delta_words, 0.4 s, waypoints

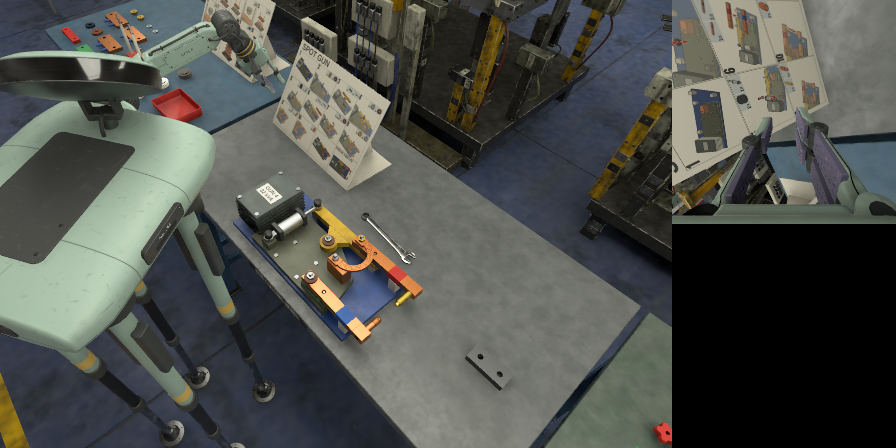R -198 834 1246, 45 87 19, -84 49 -24, 30. Base. Camera 1005, 0 79 62, 100 0 0

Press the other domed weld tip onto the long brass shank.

R right 2 down 4 away 74 tipnear 10 ccw 23 tipright 10 B500500500
